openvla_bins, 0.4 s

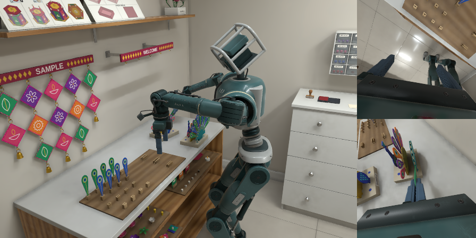R -35 -51 2151, -51 81 -28, -73 -23 64, 1. L -68 109 1217, 3 93 37, 16 -37 91, 110. Base. Camera 1632, -3 -93 -37

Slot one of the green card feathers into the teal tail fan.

123 133 125 128 128 128 1 128 128 128 128 128 128 255 128 128 128
